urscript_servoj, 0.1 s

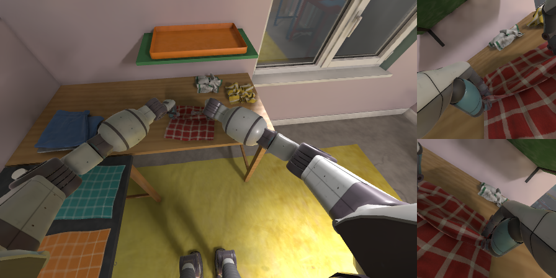R joints 50 24 -58 82 6 -63 63, 801 -80 33, 16 -1 -99, 98 -14 16, 2, tips 21 49 152, 30 71 154, 6 71 154. L joints 54 32 -61 79 22 -46 46, 821 145 31, 16 -3 -99, -98 12 -16, 0, tips 21 -50 152, 30 -70 154, 6 -69 154. Torso joints 559. Base. Head -6 54. Camera 113 -7 749, 58 -6 -81, -10 -100 0
servoj([0.8725, 0.4178, -1.0108, 1.4281, 0.1090, -1.1059, 1.1021]) # right
rq_move(251) # right
set_thumb([0.021, 0.049, 0.152]) # right
set_index([0.030, 0.071, 0.154]) # right
set_middle([0.006, 0.071, 0.154]) # right
servoj([0.9345, 0.5627, -1.0687, 1.3808, 0.3852, -0.8105, 0.8075]) # left
rq_move(255) # left
set_thumb([0.021, -0.050, 0.152]) # left
set_index([0.030, -0.070, 0.154]) # left
set_middle([0.006, -0.069, 0.154]) # left
set_torso([0.559])
set_base([0.000, 0.000, 0.0000])
set_head([-0.0988, 0.9511])

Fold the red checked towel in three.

servoj([0.8782, 0.4194, -1.0072, 1.4354, 0.1412, -1.1280, 1.0845]) # right
rq_move(223) # right
set_thumb([0.021, 0.041, 0.154]) # right
set_index([0.030, 0.075, 0.155]) # right
set_middle([0.006, 0.074, 0.155]) # right
servoj([0.9580, 0.5655, -1.0869, 1.3781, 0.4357, -0.8374, 0.7900]) # left
rq_move(229) # left
set_thumb([0.021, -0.041, 0.153]) # left
set_index([0.030, -0.074, 0.155]) # left
set_middle([0.006, -0.075, 0.155]) # left
set_base([0.000, 0.000, 0.0002])
set_head([-0.0975, 0.9510])
